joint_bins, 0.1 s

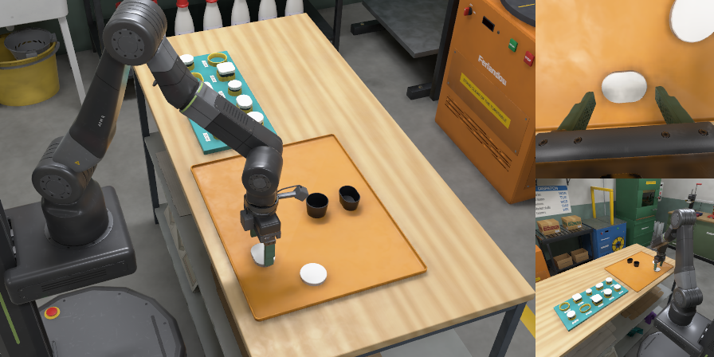R joints 29 36 92 0 52 -29, 435 -283 861, 0 1 -100, -1 -100 -1, 81. Torso joints 388. Base. Camera 68 -1273 2015, 27 69 -67, 94 -35 1

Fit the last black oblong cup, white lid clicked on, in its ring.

128 128 128 128 128 128 189 128 128 128 128
